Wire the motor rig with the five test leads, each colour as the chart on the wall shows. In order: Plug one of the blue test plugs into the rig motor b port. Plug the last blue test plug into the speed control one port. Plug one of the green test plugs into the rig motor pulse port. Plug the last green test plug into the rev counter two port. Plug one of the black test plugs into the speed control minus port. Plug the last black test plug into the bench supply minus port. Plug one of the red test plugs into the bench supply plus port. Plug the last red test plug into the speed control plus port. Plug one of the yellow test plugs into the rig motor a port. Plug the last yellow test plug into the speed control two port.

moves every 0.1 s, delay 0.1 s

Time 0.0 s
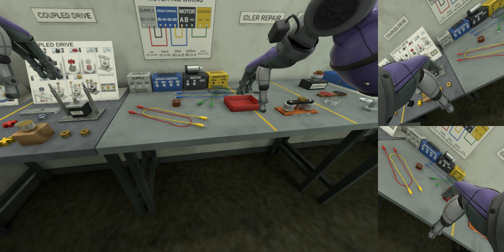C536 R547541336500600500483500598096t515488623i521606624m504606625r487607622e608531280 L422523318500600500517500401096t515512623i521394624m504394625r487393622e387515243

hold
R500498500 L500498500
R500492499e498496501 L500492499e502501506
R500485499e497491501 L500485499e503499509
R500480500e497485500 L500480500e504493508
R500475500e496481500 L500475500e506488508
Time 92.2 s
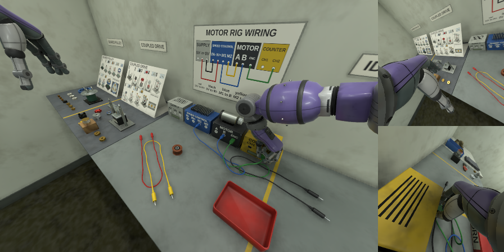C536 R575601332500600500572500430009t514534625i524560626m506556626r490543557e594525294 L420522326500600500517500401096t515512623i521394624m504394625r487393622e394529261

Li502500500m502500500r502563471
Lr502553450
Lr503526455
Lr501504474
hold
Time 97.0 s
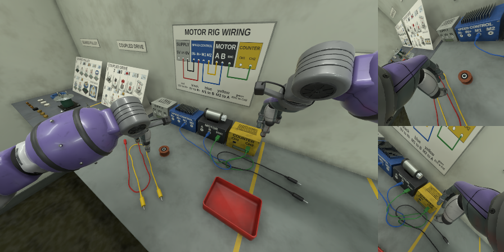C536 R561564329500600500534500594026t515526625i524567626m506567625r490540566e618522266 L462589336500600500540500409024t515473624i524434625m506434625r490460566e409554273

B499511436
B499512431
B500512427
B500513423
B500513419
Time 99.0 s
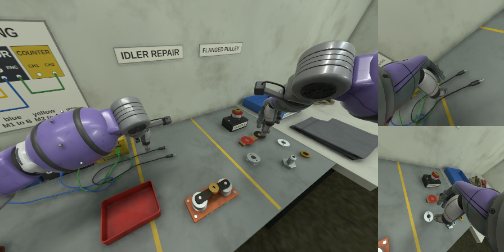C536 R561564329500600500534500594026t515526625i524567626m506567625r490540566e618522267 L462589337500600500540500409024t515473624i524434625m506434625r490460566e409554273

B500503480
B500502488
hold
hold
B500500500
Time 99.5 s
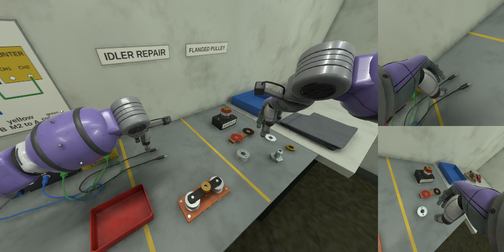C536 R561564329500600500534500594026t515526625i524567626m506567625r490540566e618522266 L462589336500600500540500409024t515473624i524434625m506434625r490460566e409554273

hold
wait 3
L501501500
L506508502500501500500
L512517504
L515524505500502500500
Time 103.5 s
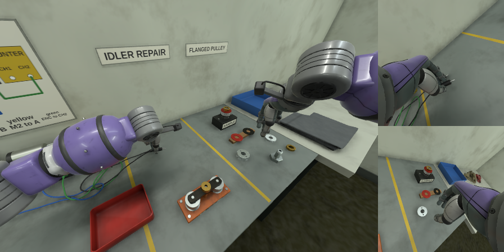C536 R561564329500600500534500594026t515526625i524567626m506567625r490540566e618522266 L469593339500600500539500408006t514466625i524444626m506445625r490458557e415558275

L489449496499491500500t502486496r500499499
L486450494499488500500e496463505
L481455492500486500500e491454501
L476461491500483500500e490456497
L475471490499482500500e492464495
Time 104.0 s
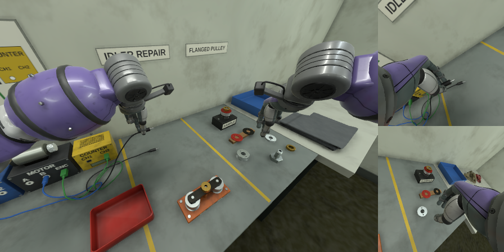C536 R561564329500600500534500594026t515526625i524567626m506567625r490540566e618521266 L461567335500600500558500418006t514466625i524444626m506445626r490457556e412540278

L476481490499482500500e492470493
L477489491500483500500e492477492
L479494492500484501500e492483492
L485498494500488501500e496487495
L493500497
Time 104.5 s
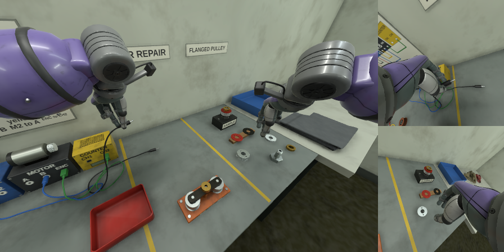C536 R561564329500600500534500594026t515526625i524567626m506567625r490540566e618521267 L449559331500600500580500440006t514466625i524444626m506445626r490457556e408525274

hold
hold
hold
B501503507
B502509519
B503515533
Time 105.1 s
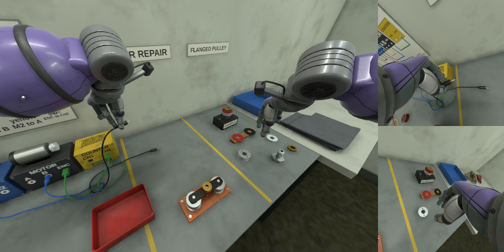C536 R561564329500600500534500594026t515526625i524567626m506567625r490540566e618522266 L447558330499600500582501443006t514466625i524444626m506445626r490457556e408523274

B504521546
B505526557
B506530566
B506532571
B506534574
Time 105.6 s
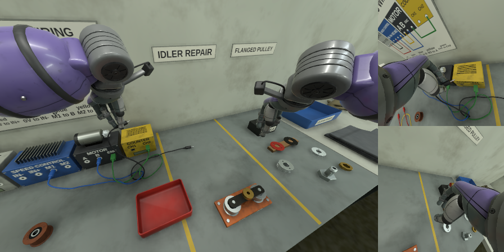C536 R561564329500600500534500594026t515526625i524567626m506567625r490540566e621521263 L447559330499600500582501442006t514466625i524444626m506445626r490457556e411523276

B506534573
B506532570
B506530567
B505527560
B504522549
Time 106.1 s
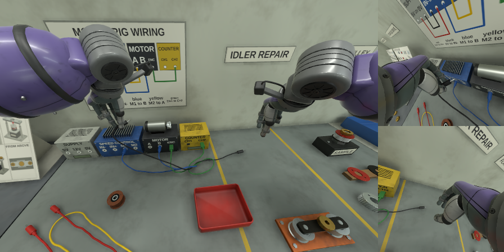C536 R561564329500600500534500594026t515526625i524567626m506567625r490540566e621521264 L448559330500600500582500442006t514466625i524444626m506446626r490457556e411523275

B503516536
B502510523
B501504510
hold
hold
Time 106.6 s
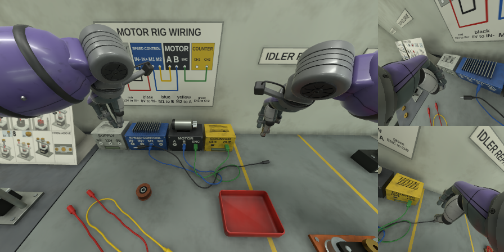C536 R561564329500600500534500594026t515526625i524567626m506567625r490540566e618521266 L448559330500600500582500442000t515458623i523449624m506449624r490457556e407523273

hold
hold
hold
hold
Lt501496499i500502500m500501500r500499499
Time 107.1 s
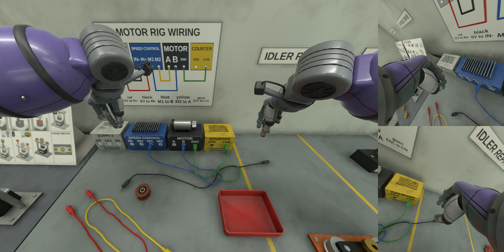C536 R561564329500600500534500594026t515526625i524567626m506567625r490540566e618521266 L448559330500600500582500442000t515458623i523449624m506449624r490457556e407523273

Lt501501500i500500501m500499500r499500500
Lm500499500r500501502
Lr500502503
Lt500497500i500502499m500501500r500501503
Lt501495499i499503499m500502500
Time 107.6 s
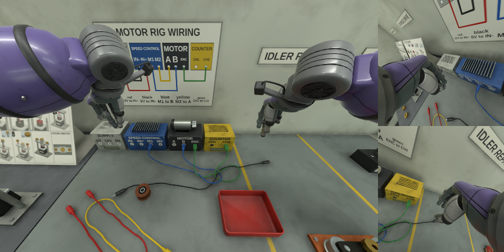C536 R561564329500600500534500594026t515526625i524567626m506567625r490540566e618521266 L448559330500600500582500442000t515459623i523449625m506448624r490458558e407523273

Lt500499499i500499499m500499500r500500502
Lt500507501i501491501m500491501r500501505
Lt500513501i501488500m500486501r500501506
Lt500513502i500487501m500488501
hold
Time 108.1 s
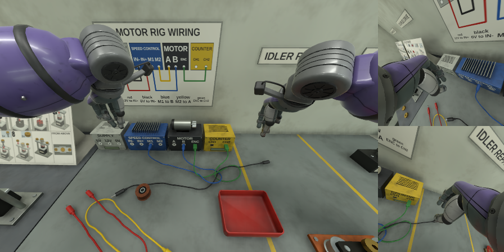C536 R561564329500600500534500594026t515526625i524567626m506567625r490540566e618521266 L448559330500600500582500442013t515467624i524440625m506438625r490459564e407523273

Li500496500r500500501
Lt500501500
hold
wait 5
Re500500500 L498489497e499489496
L496476493500501500500e497477492
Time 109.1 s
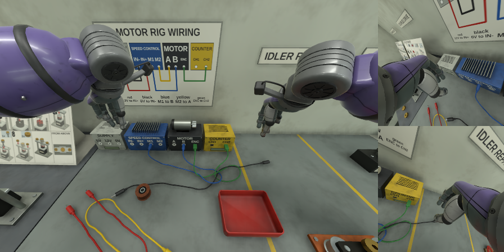C536 R561564329500600500534500594026t515526625i524567626m506567625r490540566e618521266 L448558330500600500582500442023t515472625i524434625m506434625r490459566e407523273

L490468487500504500500e489468481
L483467483500508500500e482464470
L475469479500511500500e476469461
L469472476500512499500e471484457
L465478474499513499500e469499456
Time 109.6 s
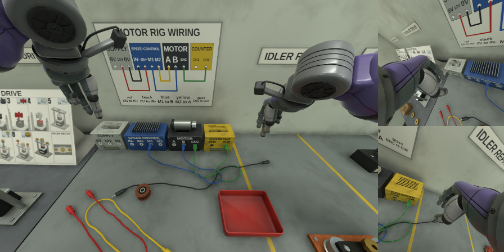C536 R561564329500600500534500594026t515526625i524567626m506567625r490540566e618521266 L438542321499600501573501432023t515472625i524434625m506434625r490459566e400508261

L464482475499514500500e471507457
L463486476500514500500e473514458
L464490477500514500500e477518461
L468494480499513500500
L473495483499511500500
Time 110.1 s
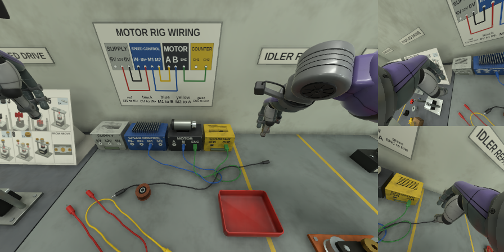C536 R561564329500600500534500594026t515526625i524567626m506567625r490540566e618522267 L419534308500600500553500416023t515472625i524434625m506434625r490459566e385513238

L478497487500509500500
L483498490500507500500
L491500494
hold
hold
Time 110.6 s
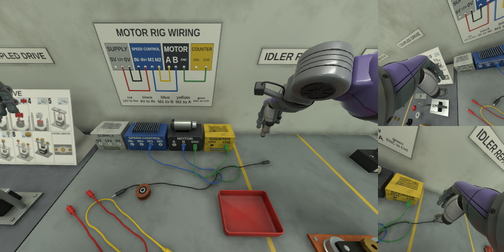C536 R561564329500600500534500594026t515526625i524567626m506567625r490540566e618521267 L410533303500600500542500409023t515472625i524434625m506434625r490459566e380518226

hold
hold
B500502500
B500506501
L499500500 B501511503
B501515504
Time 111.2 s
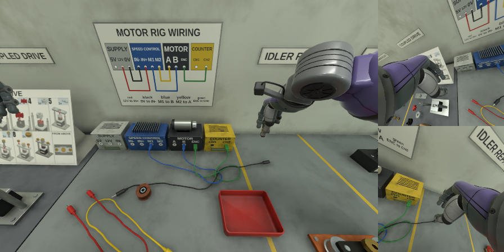C536 R561564329500600500534500594026t515526625i524567626m506567625r490540566e617521266 L410533303500600500543500410023t515472625i524434625m506434625r490459566e379518226

B501519504
B501523505
B501526506
B501529506
B502531507
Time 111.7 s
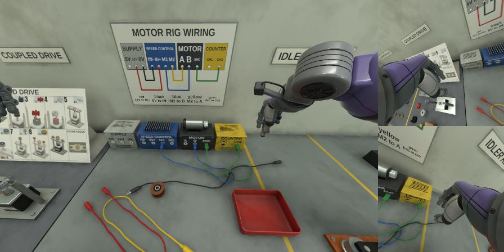C536 R561564329500600500534500594026t515526625i524567626m506567625r490540566e617521267 L410533303500600500543500410023t515472625i524434625m506434625r490459566e380518226

B502534508
B502536508
B502536508
B502538508
B501537508
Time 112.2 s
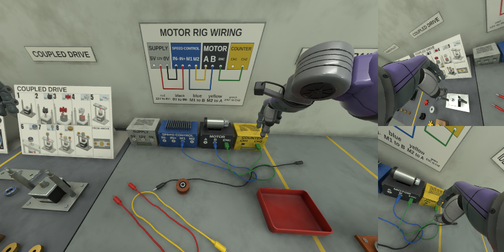C536 R561564329500600500534500594026t515526625i524567626m506567625r490540566e618521267 L410533303500600500543500410023t515472625i524434625m506434625r490459566e380518226

B501537509
B502537509
B502536508
B502535507
B501531507
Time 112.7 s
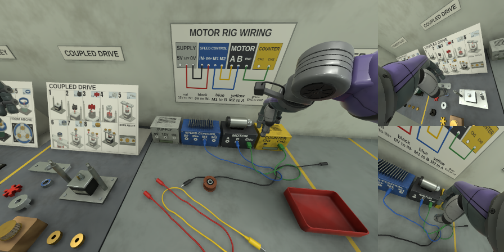C536 R561564329500600500534500594026t515526625i524567626m506567625r490540566e618521266 L410533303500600500543500410023t515472625i524434625m506434625r490459566e380518226

B501528507
B501526506
B502523505
B501519504
B501515503
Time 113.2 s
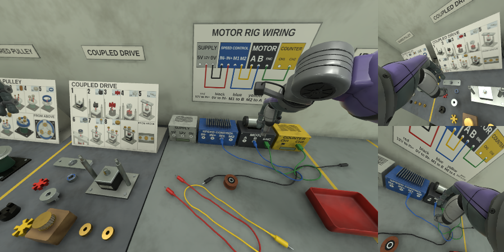C536 R561564329500600500534500594026t515526625i524567626m506567625r490540566e618521267 L410533303500600500543500410023t515472625i524434625m506434625r490459566e380518226

B501511502
B500506502
hold
hold
hold
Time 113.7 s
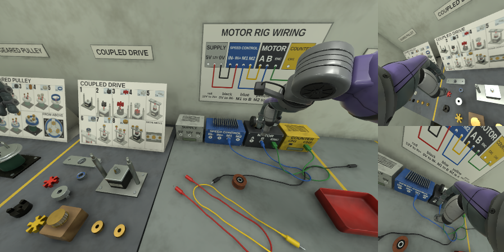C536 R561564329500600500534500594026t515526625i524567626m506567625r490540566e618521266 L410533303500600500543500410023t515472625i524434625m506434625r490459566e380518226

hold
hold
hold
hold
R492505496500493500500
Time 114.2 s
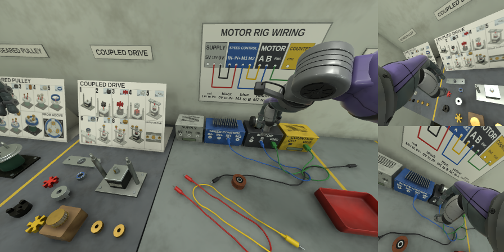C536 R561564329500600500534500594026t515526625i524567626m506567625r490540566e618521267 L410533303500600500543500410023t515472625i524434625m506434625r490459566e380518226

R484511493500486500500
R480514491500482500500
R479515491500481500500
R477516490500480500500
R477516490500481501500
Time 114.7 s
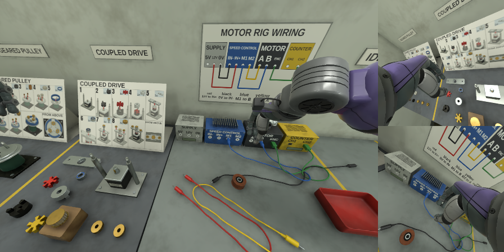C536 R553569326501600500510500599026t515526625i524567626m506567625r490540566e618524266 L410533303500600500543500410023t515472625i524434625m506434625r490459566e380518226

R476518489500481501500
R477518490500481500500
R477518490500481500500
R477520490500480501500e497501505
R478521490500480501500
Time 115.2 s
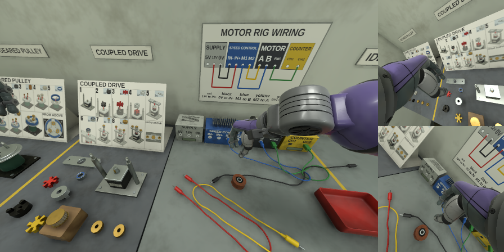C536 R541579321501600500474500597026t515526625i524567626m506567625r490540566e617526268 L410533303500600500543500410023t515472625i524434625m506434625r490459566e380518226

R480520491500482500500
R485520493499486500500
R490517496500491501500
R495510498500496501500
R498505499
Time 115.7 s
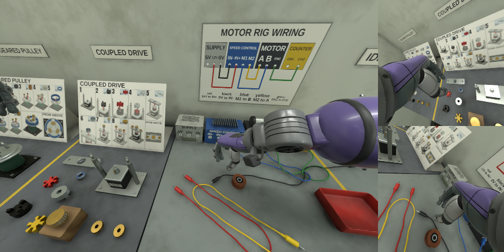C536 R531589316500600500448500585026t515526625i524567626m506567625r490540566e615527272 L410533303500600500543500410023t515472625i524434625m506434625r490459566e380518226

R499502500500499500500
hold
R500501500
hold
hold
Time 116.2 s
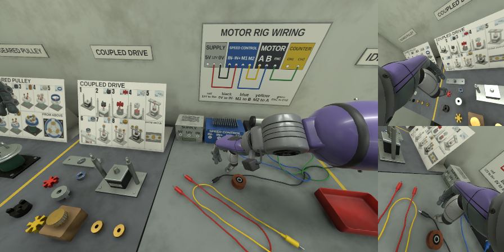C536 R531591316500600500446500584026t515526625i524567626m506567625r490540566e615528273 L410533303500600500543500410023t515472625i524434625m506434625r490459566e380518226

hold
R498512499500501500500
R497525497500502500500
R497531497
R498532498500501500500
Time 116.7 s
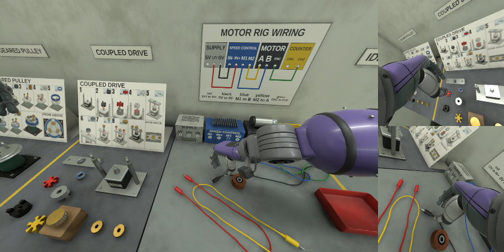C536 R530598315500600500447500585026t515526625i524567626m506567625r490540566e614530275 L410533303500600500543500410023t515472625i524434625m506434625r490459566e380518226

R499525499
R500518499e497505504
R500511499e498501503
R500505500
hold
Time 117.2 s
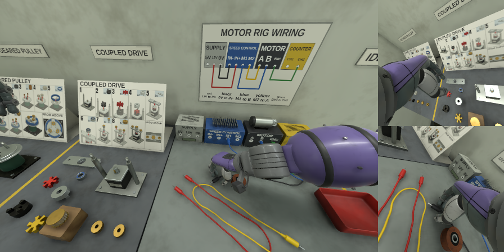C536 R529609315500600500448500585026t515526625i524567626m506567625r490540566e612534278 L410533303500600500543500410023t515472625i524434625m506434625r490459566e380518226

R500502500
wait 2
Rt500507500i500494500m500495500
hold
Rt500508500i500493500m500495500
Rt501509499i500493500m500495500
Rt501510499i500494500m500495500
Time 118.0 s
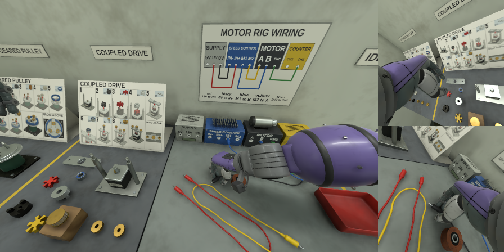C536 R529608315500600500448500585019t514527626i524561626m506562625r490540566e611534278 L410533303500600500543500410023t515472625i524434625m506434625r490459566e380518227

Rt501510499i500493500m500495500
Rt501510499i500493499m500495500
Rt500505499i500497499m500495500
Rt501506499i499496499m500499500
Rt501511497i498495498m500498498
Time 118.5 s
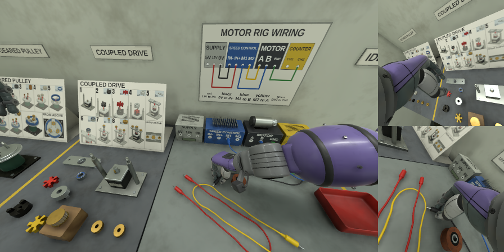C536 R529608315500600500448500585008t515532626i525555626m506556626r490540566e611534278 L410533303500600500543500410023t515472625i524434625m506434625r490459566e380518226

Rt501516495i498492497m500497497r500500497
Rt502518494i498492497m499495497
Ri498492497r500500497
Rr500500497
R500501501m500495498
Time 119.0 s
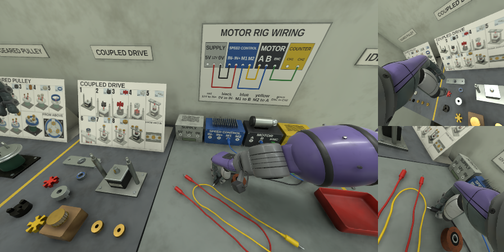C536 R529608315500600500448500585006t514534625i524554626m506556625r490541563e611534278 L410533303500600500543500410023t515472625i524434625m506434625r490459566e380518226

R500499501r500500497
R498492501500503500500
R496482501500507500500i498491497r500501497
R489478504500513500500
R479480509500518500500
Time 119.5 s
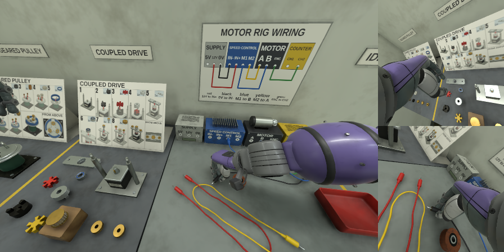C536 R528605315500600500452500588006t514534625i524555626m506556625r490541559e611533279 L410533303500600500543500410023t515472625i524434625m506434625r490459566e380518226

R470485514500520500500r500501498
R467490516500519499500
R466492518501519499500e449492535
R467494517501519500500
R469494517500521500500
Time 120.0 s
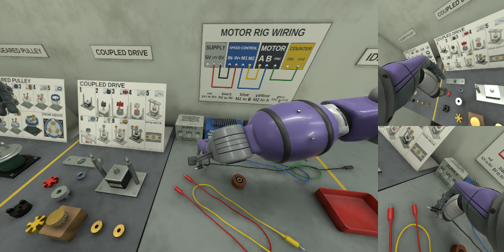C536 R514597322500600500485500599006t514534625i525555626m506556625r490542556e591529296 L410533303500600500543500410023t515472625i524434625m506434625r490459566e380518226

R474495517500524500500
R487495513501526500500
R503495509501528500500
R516496506500528500500
R522497503500529500500
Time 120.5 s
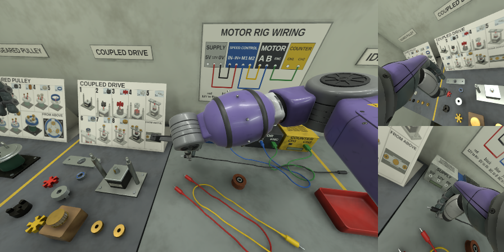C536 R505594330500600500531500595006t514534625i525555626m506556625r490542556e570529305 L410533303500600500543500410023t515472625i524434625m506434625r490459566e380518226

R523498502500529500500e498493500
R521498502500529500500e492482500
R517498501500528499500e488475500
R514498501500528499500e486480501
R512498501500529500500e485483500 Le500499499
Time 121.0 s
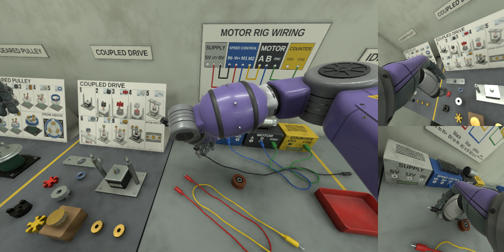C536 R515593331500600500575500566006t514534625i525555626m506556625r490542556e567523305 L410533303500600500543500410023t515472625i524434625m506434625r490459566e380518226

R510499501500529500500e488489500
R509499501500529500500e486490500
R508499500499528500500e491494500
R507498500500528500500
R507500500500529500500e492500501
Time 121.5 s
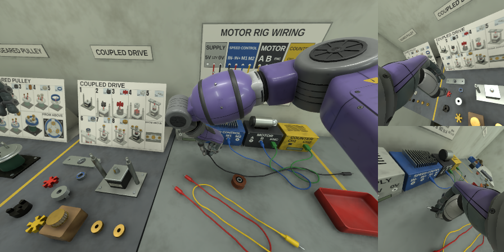C536 R521592332500600500598500517006t514534625i525555626m506556625r490542556e561517305 L410533303500600500543500410023t515472625i524434625m506434625r490459566e380518226

R505500500500522499500e493497500
R502499500500510500500e495497500
R501500500499502500500
hold
hold
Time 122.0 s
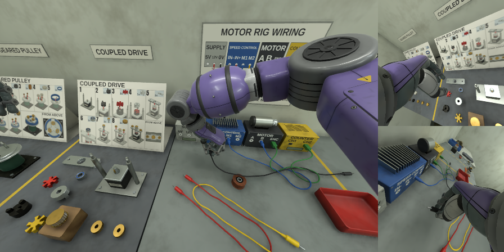C536 R523592331500600500599500486006t514534625i525555626m506556625r490542556e558516305 L410533303500600500543500410023t515472625i524434625m506434625r490459566e380518226

hold
hold
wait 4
R502505509501505500500
R503511519502511500500
R504514524502514500500
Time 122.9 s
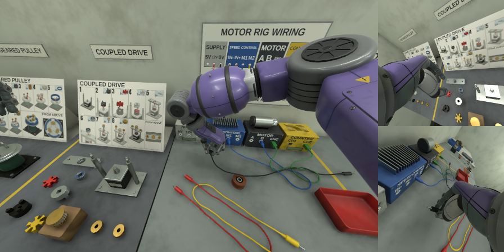C536 R523592333500600500599500484006t514534625i525555626m506556625r490542556e558517305 L410532303500600500543500410023t515472625i524434625m506434625r490459566e380518226

R504514526502514500500
R504511524502509500500
R503507522501504500500
R502503519
R502501516
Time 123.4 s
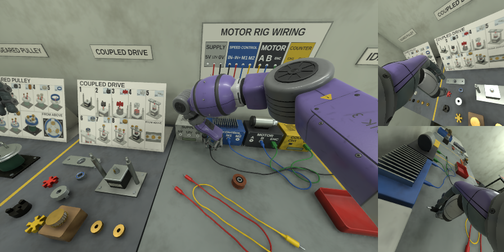C536 R525599346500600502594500465006t514534625i525555626m506556625r490542556e552525307 L410532303500600500543500410023t515472625i524434625m506434625r490459566e380518226

R502500512
R501500509
R501500507
R501500505
R500500504
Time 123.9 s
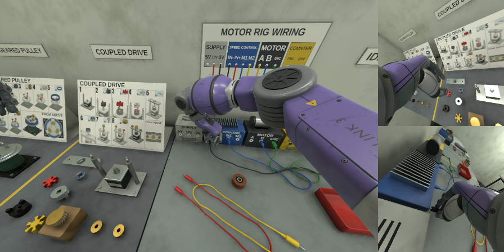C536 R526599352500600502594500465006t514534625i525555626m506556625r490542556e548528307 L410532303500600500543500410023t515472625i524434625m506434625r490459566e380518226

R500500504
hold
hold
hold
R500500498
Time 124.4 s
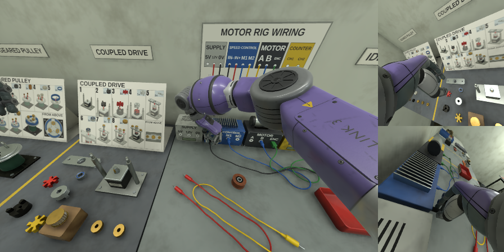C536 R526599354500600502594500465006t513535625i525555626m506556625r490542556e547528307 L410532303500600500543500410023t515472625i524434625m506434625r490459566e380518226

R499499495501500500500
R499499496503499500500
R500499498504497500500
R501499501
R500500503
